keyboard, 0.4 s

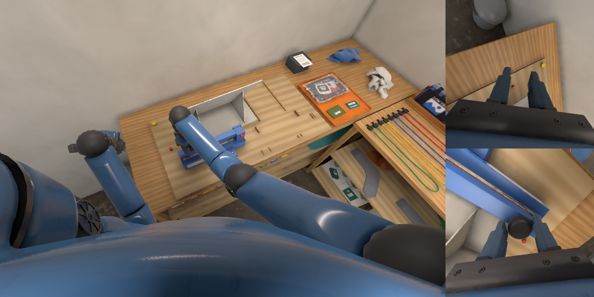R -150 755 404, 0 100 0, -35 0 -94, 45. L -407 638 343, -25 87 43, 6 -43 90, 32. Base. Camera 1711, 0 89 46, 100 0 0

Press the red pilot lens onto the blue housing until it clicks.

R> d6 r32 s1 e1 x1 L> d34 f9 w5 k8 e1 l4 x3
